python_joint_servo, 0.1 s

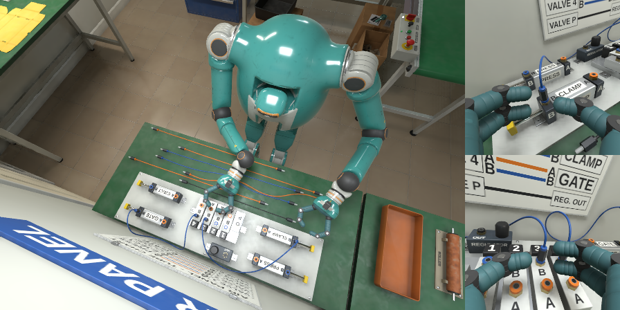R joints 26 3 -34 98 -54 -65 138, 568 -87 108, 96 -23 -18, -19 -95 24, 22, tips 0 -20 129, 12 19 131, -12 19 130. L joints 5 37 -4 116 41 -33 75, 517 264 109, 88 -36 -29, -43 -88 -20, 23, tips 0 20 130, 12 -19 130, -12 -20 131. Torso joints 483. Base. Camera 651 75 955, -35 -19 -92, -36 93 -5
right.servo_j([0.459, 0.054, -0.591, 1.708, -0.944, -1.129, 2.407])
right.gripper.move(0.022)
right.move_thumb(0.000, -0.020, 0.129)
right.move_index(0.012, 0.019, 0.131)
right.move_middle(-0.012, 0.019, 0.130)
left.servo_j([0.094, 0.651, -0.066, 2.030, 0.722, -0.574, 1.305])
left.gripper.move(0.023)
left.move_thumb(0.000, 0.020, 0.130)
left.move_index(0.012, -0.019, 0.130)
left.move_middle(-0.012, -0.020, 0.131)
torso.move(0.483)
base.move(0.000, 0.000, 0.000)

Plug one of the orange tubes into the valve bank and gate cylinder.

right.servo_j([0.448, 0.134, -0.582, 1.859, -0.730, -1.155, 2.178])
right.move_middle(-0.012, 0.020, 0.131)
left.servo_j([0.098, 0.764, -0.068, 2.094, 0.750, -0.663, 1.342])
left.gripper.move(0.022)
left.move_thumb(0.000, 0.021, 0.130)
left.move_index(0.012, -0.020, 0.131)
left.move_middle(-0.012, -0.019, 0.131)
